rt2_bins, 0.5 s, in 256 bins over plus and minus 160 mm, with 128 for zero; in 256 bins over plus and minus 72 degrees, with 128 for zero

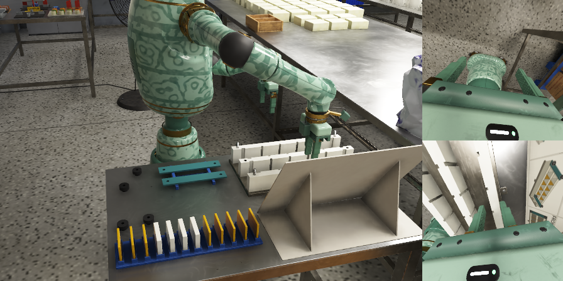R 333 -556 914, 1 1 -100, 0 -100 -1, 33. L 411 13 836, 0 0 -100, 0 -100 0, 110. Base. Camera -242 -1538 1545, 22 85 -47, 97 -25 1

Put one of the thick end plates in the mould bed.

0 113 125 128 128 128 124 199 128 128 128 128 128 128 0 128 128 128
